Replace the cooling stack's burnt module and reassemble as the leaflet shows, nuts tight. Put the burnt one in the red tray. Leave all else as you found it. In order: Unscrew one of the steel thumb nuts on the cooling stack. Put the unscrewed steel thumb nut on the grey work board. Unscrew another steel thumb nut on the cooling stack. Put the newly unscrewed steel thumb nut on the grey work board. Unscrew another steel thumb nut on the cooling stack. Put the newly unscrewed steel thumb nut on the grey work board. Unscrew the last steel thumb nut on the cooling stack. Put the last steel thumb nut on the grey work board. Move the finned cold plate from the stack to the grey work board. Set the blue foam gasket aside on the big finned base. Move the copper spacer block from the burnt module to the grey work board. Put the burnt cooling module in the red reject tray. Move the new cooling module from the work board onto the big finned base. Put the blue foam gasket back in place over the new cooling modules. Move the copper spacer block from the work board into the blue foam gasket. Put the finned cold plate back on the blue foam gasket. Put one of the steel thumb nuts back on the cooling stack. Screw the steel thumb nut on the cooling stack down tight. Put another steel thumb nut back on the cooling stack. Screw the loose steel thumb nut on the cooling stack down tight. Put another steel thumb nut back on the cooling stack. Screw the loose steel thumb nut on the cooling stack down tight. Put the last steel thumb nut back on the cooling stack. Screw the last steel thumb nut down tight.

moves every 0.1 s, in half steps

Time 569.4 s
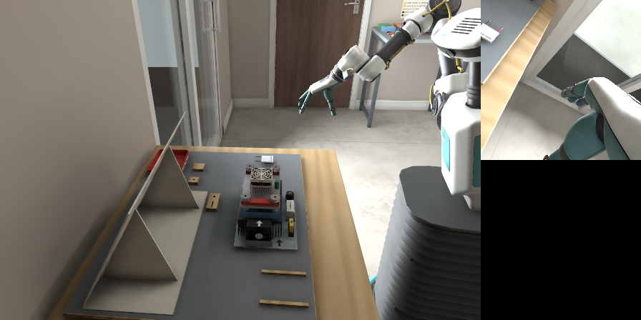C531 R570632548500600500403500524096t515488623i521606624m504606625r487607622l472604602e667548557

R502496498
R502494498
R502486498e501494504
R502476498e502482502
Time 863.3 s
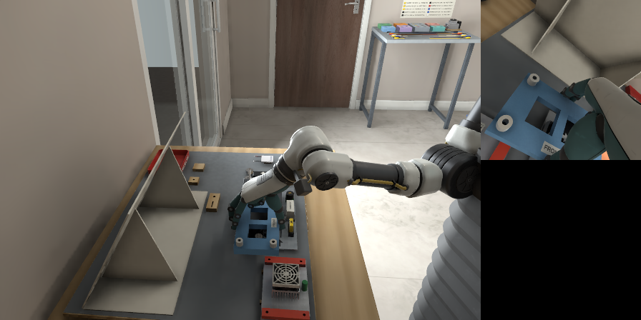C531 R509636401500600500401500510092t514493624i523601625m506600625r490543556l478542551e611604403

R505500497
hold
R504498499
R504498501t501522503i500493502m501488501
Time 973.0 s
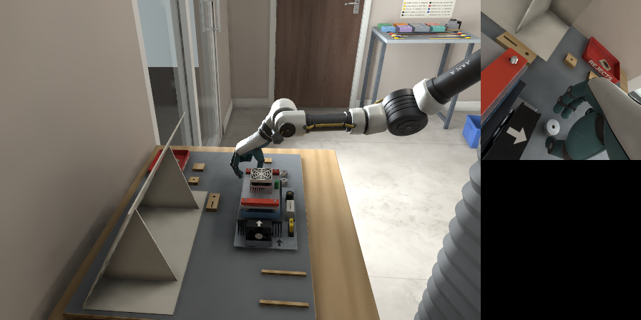C531 R505652476501600500400501508034t515522624i524571625m506571625r490540566l478539560e606594457

R502528500
R502514498
hold
R502496500
hold
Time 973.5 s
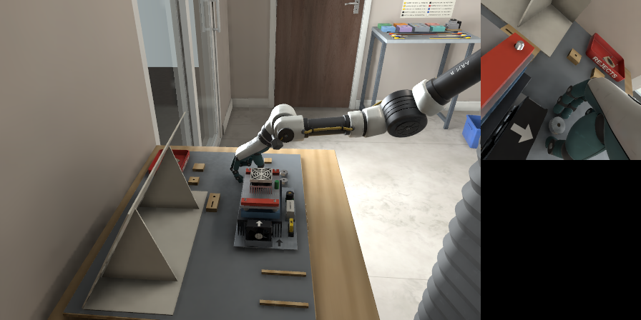C531 R504656476500600500400500508034t515522624i524571625m506571625r490540566l478539560e605594455

Rt500506500i500495500m500494500
Rt500512500i500489500m500488500
Rt500506500i500494500m500494500
Rt500505499m500498499l501500499
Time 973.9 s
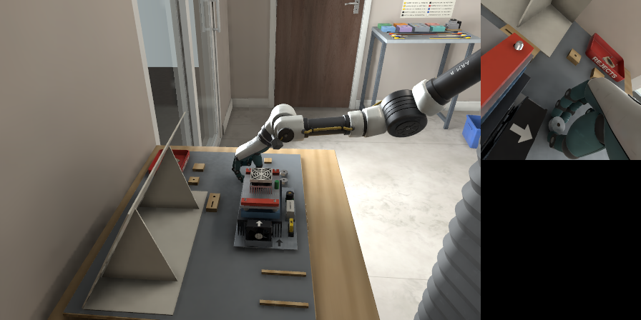C531 R504656476500600500400500508019t515530624i524563625m506564626r490540566l478539560e605594455

Rt500509497i499497499m500496498r500500497l501500497
Rt501514496i499494498m499493497
Rt501511497r500500497
Rt500509498i500495499r500500497l501501497
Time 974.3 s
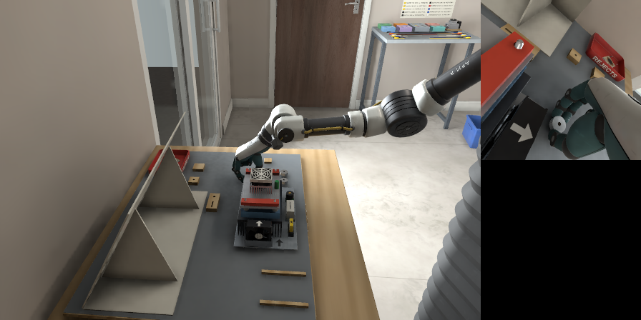C531 R504656477500600500400500508016t516532624i523563625m506564625r490540563l479539557e605594455

Rt500506498i500497499m500495498
Rr500500497
Rt500507498r500500497l500500498
Rl500500498
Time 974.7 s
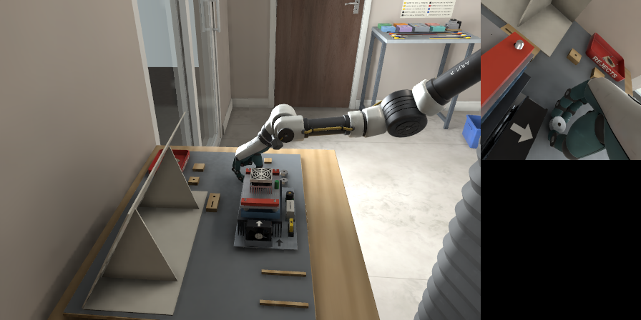C531 R504656476500600500400500508016t515532624i524562625m506563625r490540559l479540554e605594455

hold
R502492498r500501498l500501498
R502478498500502502500
R504458499
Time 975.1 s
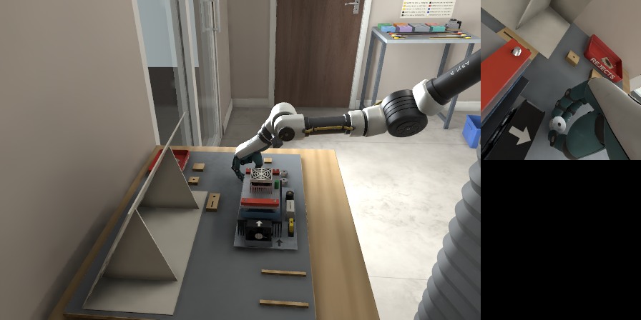C531 R504654476500600500400500509016t515532624i524562625m506563625r490541557l479541552e606595456

R504432497500492500500r499501499l500501499
R503412493500482500500
R500396490500472500500
R501396485500464500500t500510497i499496499m500495498r500502499
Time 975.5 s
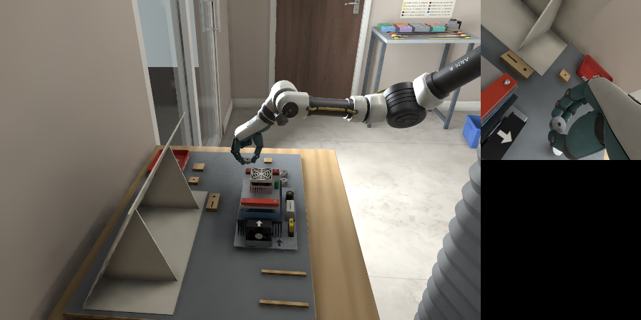C531 R504638475500600500400500498016t515532624i524562625m506563625r490542556l478541551e608592463

R502410481500460500500t500511497m500494498
R503432475500460500500t500512497i499495499
R502450471500460498500
R502464469500460498500m500493498
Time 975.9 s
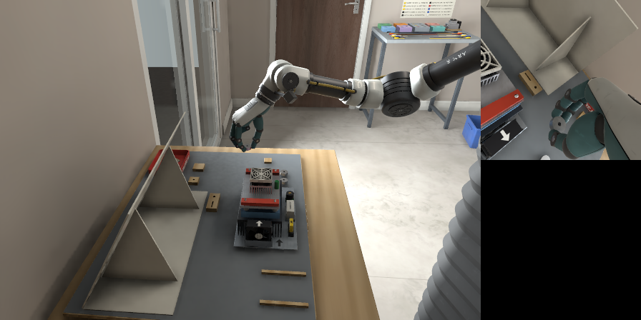C531 R504624471500600501405500470015t515532624i523562625m506564625r490543556l478542551e606586468

R502474467500460500500t501509498i499496499m500494498
R503480465498460500500t500507498
R505486462498462500500i500497499m500495498
R505490462500462500500
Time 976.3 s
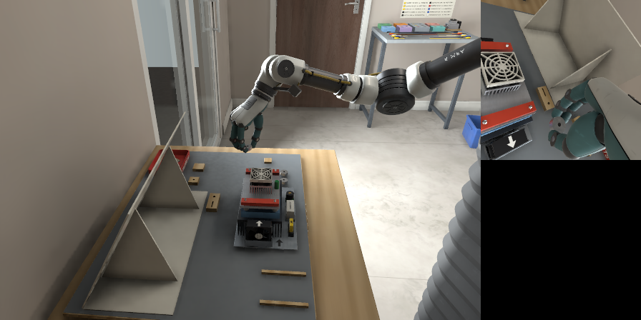C531 R505620463500600500419500441016t515532624i523562625m506563625r490543556l478542551e601584467

R505494462500460500500
R503494463500460500500
R503496465500460500500
R504500467500462500500
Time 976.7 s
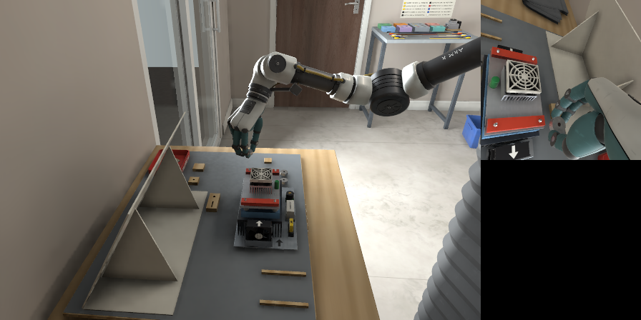C531 R505620456499600500439500421016t515532624i524562625m506563625r490543556l478542551e596582462

R504510471500462500500
R504518477500466500500
R504522487500472500500
R503522495500480500500
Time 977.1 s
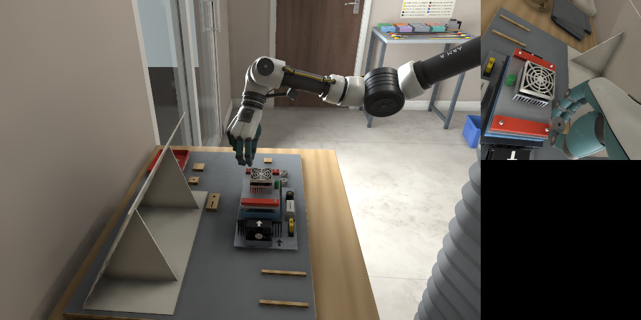C531 R505625452499600500459500409016t515532624i524562625m506563625r490543556l478542551e590580457

R504514499
hold
hold
R504494497
R504496497
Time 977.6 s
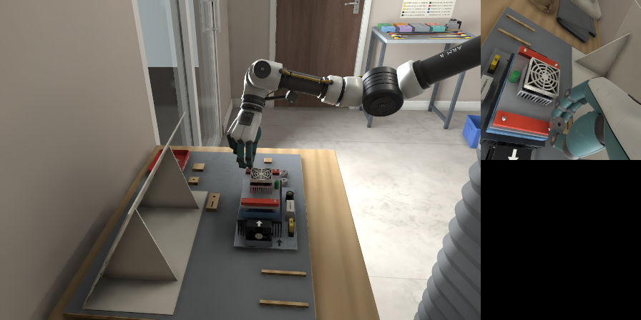C531 R505626452499600500461500408016t515532624i524562625m506563625r490543556l478542551e589579455

R504502497
R504506499
R504504499
hold
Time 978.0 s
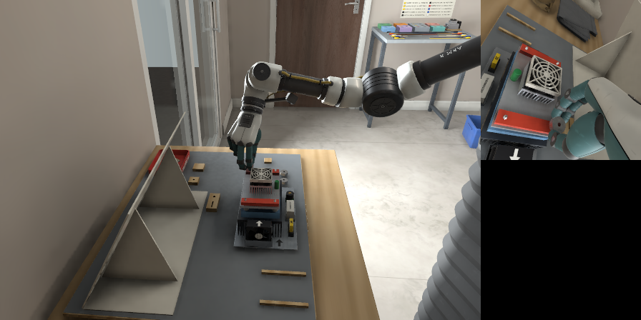C531 R505628452500600500461500408016t515532624i524562625m506563625r490543556l478542551e589579455

Rt501508498
R504496497
hold
R504500497500498500500
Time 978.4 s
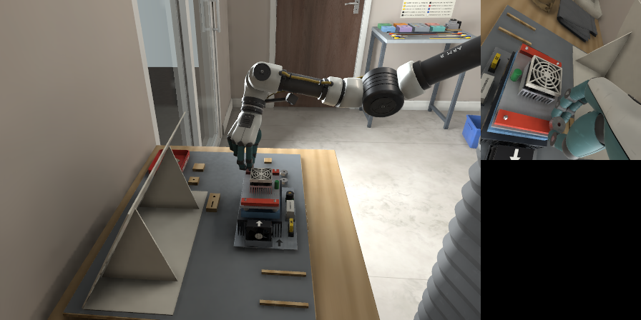C531 R505628452500600500461500408016t515532624i524562625m506563625r490543556l478542551e589579455

R504502497
R502502498
R502502498t501509497
hold
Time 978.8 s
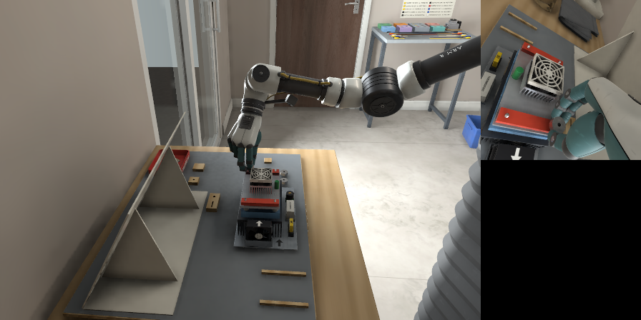C531 R505629453500600500462500408016t516531624i524561625m506563625r490543556l478542551e588579455

R504496497t500512496i499497499m500495498
hold
Rt500511497
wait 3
R502496498502534500500t500508498i500498500m499496499
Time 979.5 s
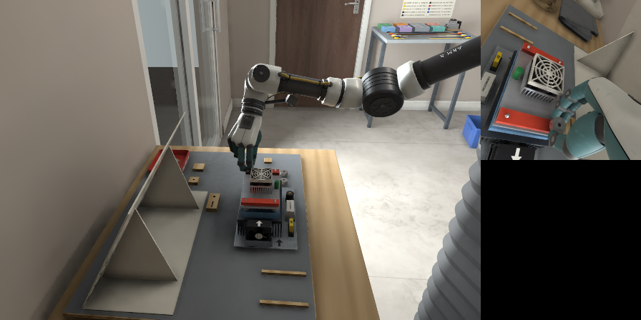C531 R505629453500600500462500408016t515531624i523561625m507563625r490543556l478542551e588579455

R502496498502568500500t500509498
R504496497500586500500t500512497i499497499m499495498
R504496497500592500500t501513496i499496498m500494497
R502496498500594502500
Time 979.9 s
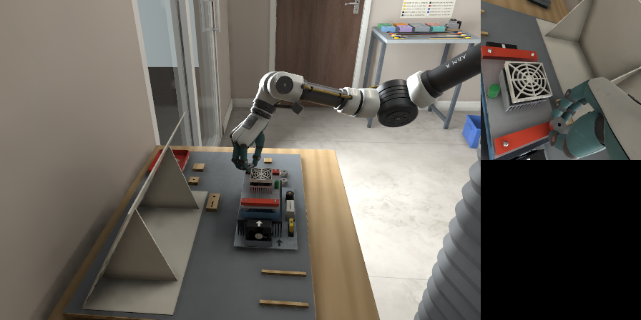C531 R506629452501600500419501442015t515532624i523561625m506563625r490543556l478542551e602590459

R501496496500598502500t502513496i500495498m500492497
R501496496500602502500i499495499
R502496498502606500500
R502496498502606500500
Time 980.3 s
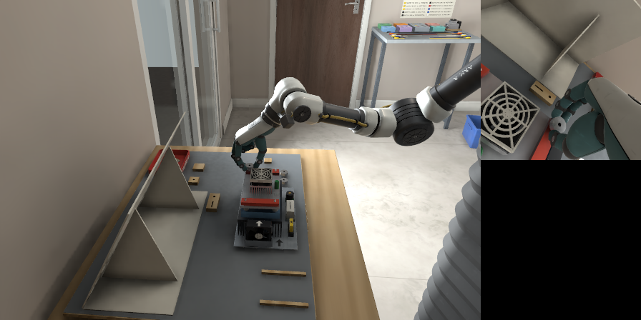C531 R505629452500600499401500510015t515532624i523562625m506563625r490543556l478542551e608599448

R500496498502610500500
R502494498502610500500
R502492498502610500500
R502492498502602500500
